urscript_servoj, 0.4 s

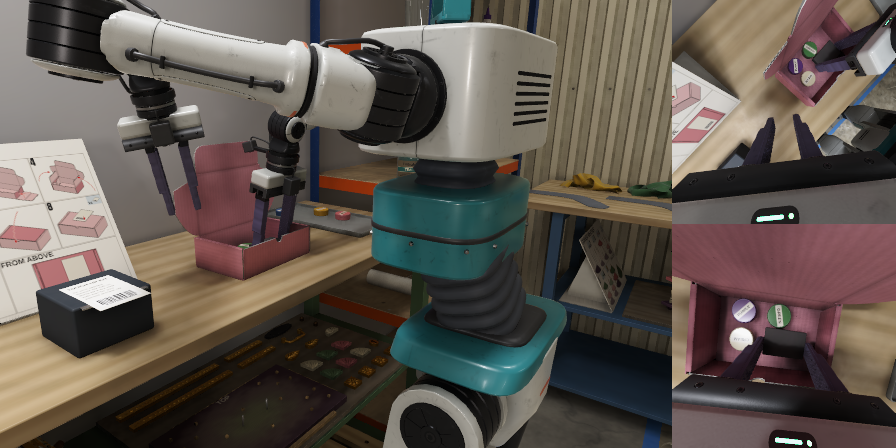R joints 98 14 -111 97 83 -69 83, 469 -17 39, 20 1 -98, 4 -100 0, 74. L joints 108 53 -103 102 110 -78 9, 465 209 162, 2 -24 -97, -60 -78 18, 34. Torso joints 392. Base. Camera -267 742 361, 57 -78 -26, -80 -59 1
servoj([1.7041, 0.2366, -1.9287, 1.6909, 1.4551, -1.2042, 1.4456]) # right
rq_move(107) # right
servoj([1.8865, 0.9280, -1.8059, 1.7777, 1.9120, -1.3661, 0.1630]) # left
rq_move(187) # left
set_torso([0.392])
set_base([0.000, 0.000, 0.0000])

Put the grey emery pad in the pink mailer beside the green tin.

servoj([1.6844, 0.2251, -1.9685, 1.6864, 1.4199, -1.1597, 1.4697]) # right
rq_move(78) # right
servoj([1.8875, 0.9271, -1.8053, 1.7759, 1.9136, -1.3677, 0.1622]) # left
set_torso([0.391])
